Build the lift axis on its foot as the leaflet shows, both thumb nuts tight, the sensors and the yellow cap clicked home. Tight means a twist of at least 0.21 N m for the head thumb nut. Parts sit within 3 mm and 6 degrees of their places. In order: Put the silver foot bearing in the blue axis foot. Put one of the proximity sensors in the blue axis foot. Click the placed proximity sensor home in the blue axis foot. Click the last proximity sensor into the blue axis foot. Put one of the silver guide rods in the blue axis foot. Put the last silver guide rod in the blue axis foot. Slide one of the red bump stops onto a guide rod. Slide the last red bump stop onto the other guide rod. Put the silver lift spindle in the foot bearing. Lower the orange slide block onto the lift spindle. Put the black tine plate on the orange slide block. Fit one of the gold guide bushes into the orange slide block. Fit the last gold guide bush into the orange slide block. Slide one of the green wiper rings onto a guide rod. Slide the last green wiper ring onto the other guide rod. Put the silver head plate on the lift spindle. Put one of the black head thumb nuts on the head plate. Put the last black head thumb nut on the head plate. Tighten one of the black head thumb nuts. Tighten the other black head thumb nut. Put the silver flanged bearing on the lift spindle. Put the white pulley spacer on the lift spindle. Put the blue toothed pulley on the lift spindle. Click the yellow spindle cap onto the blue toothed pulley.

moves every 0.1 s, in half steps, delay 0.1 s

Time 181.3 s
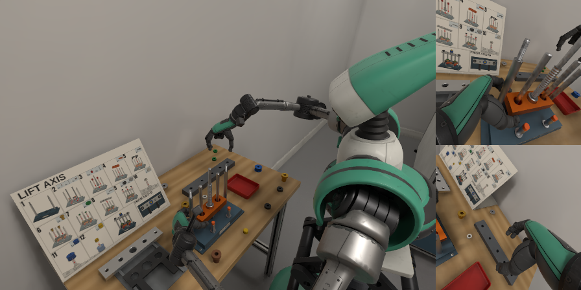C530 R504630466500600500402500521068t515505624i524588626m506589625r490540566l479539559e599601505 L486664403552557564577500437060t515492624i524418625m507417626r490458557l478458552e531624292

Ll501501503
Lr501502503l500500502
Lr501502503l500500502
Lr500501503
hold
L495492493r500499501l501500501
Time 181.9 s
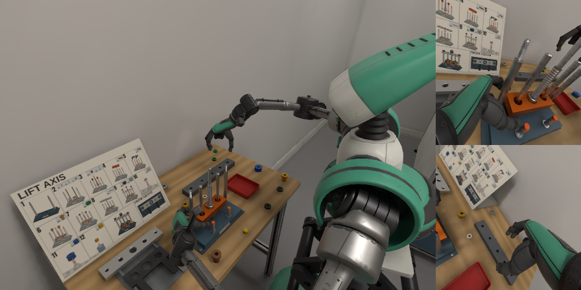C530 R504630466500600500402500521068t515505624i524588626m506589625r490540566l479539559e599601505 L485664403552557564577500437069t515495624i524412625m507411626r490461564l478460558e531624292

L486482482r500499501
L477474471
L472466464r500500501l500501501
L472466464
L477472471498502501500
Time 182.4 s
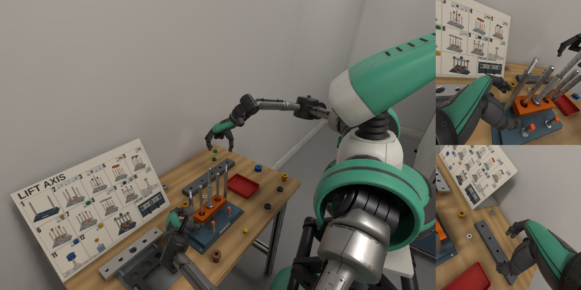C530 R504630466500600500402500521068t515505624i524588626m506589625r490540566l479539559e599601505 L480658396552557564578500437069t515495624i524412625m507411626r490460566l479461559e531621290

L475480471492500506500
L468484470482500514500
L455488460471500525500
L441488449462500533500
L435492443455498536500
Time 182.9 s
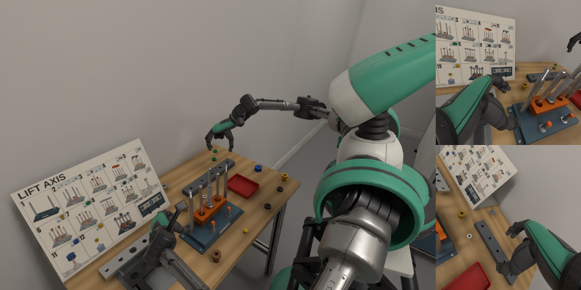C530 R504630466500600500402500521068t515505624i524588626m506589625r490540566l479539559e599601505 L470654386543573553577501437069t515495624i524412625m507411626r490460566l479461560e529615288

L434504441453498537500
L435522445452498540500
L442538451454498539500
L457550464458500535500
L474556480463500531500
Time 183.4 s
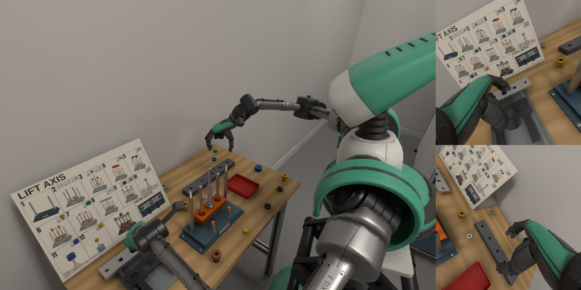C530 R504630466500600500402500521068t515505624i524588626m506589625r490540566l479539559e599601505 L452660371511598516578502437069t515495624i524412625m507411626r490460566l479461560e526610289

L491552493474500522500
L500542500489500511500
L503526501
L503512501
hold
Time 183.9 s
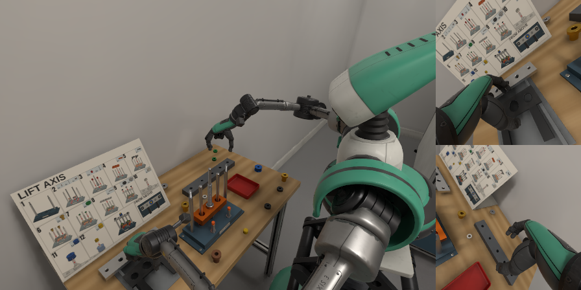C530 R504630466500600500402500521068t515505624i524588626m506589625r490540566l479539559e599601505 L449671368498600502577503437069t515495624i524412625m507411626r490460566l479461560e526613291

hold
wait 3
L498504496498500501500t500497500i500504500m500503500
L495508493t500495500i500505500m500505500
L496512495m500505500
L498514496t500495500i500502500
